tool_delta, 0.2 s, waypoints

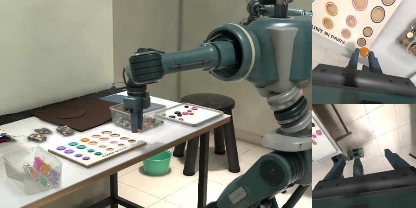R 420 381 1998, 0 100 0, 78 0 62, 110. L -61 542 1525, 1 100 1, 40 -1 92, 26. Base. Camera 602, 0 29 96, 100 -1 0

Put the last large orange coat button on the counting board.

R500500500 L547467500500501506495 B500500500
